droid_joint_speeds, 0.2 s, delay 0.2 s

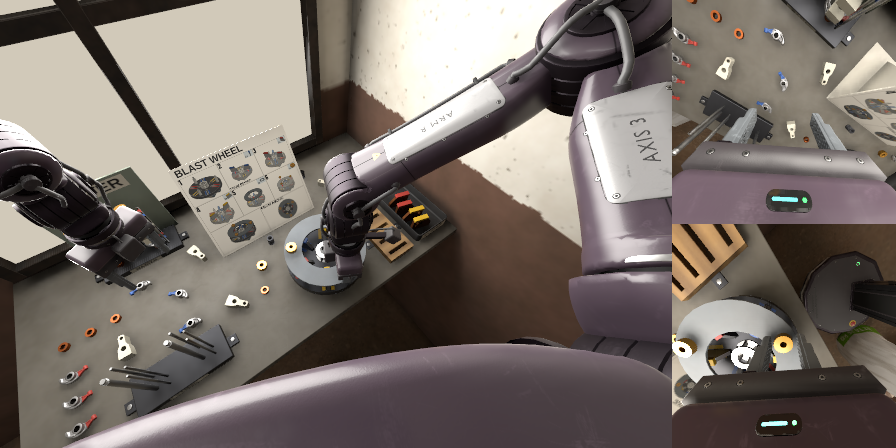R joints 109 21 -130 116 -53 2 -86, 381 -90 905, 0 0 -100, -100 9 0, 36. L joints 121 60 -131 112 -72 9 12, 437 306 985, 0 0 -100, 81 -59 0, 78. Torso joints 780. Base. Camera 126 -13 1479, 55 -12 -83, -21 -98 0

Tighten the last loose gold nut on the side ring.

[0.04, 0.00, -0.01, 0.02, 0.01, 0.01, -2.09, 0.67, 0.02, 0.00, 0.01, 0.00, -0.02, 0.01, 0.00, 0.29, -0.008, 0.000, 0.000, 0.00]
